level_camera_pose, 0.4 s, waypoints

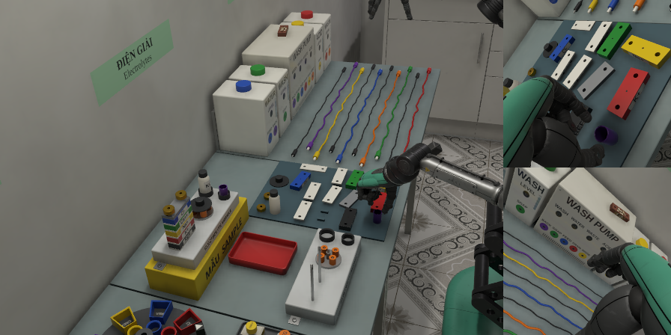R 389 590 1680, 0 100 0, -94 0 35, 96, tips 15 -12 123, 21 106 124, 4 106 125, -13 107 122, -28 104 102. L 246 866 1079, 0 100 0, 61 0 -79, 17, tips 15 -24 124, 15 -70 125, 6 -43 74, -10 -40 66, -21 -39 59. Base. Camera 929, -5 56 83, 100 8 0
R597647670500600500406500535096t500500500i500500500m500500500r500500500l500500500 L562716520500600500561500421017t500500500i500500500m500500500r500500500l500500500 B500500500

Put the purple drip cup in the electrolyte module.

L563717521500600500562500422018
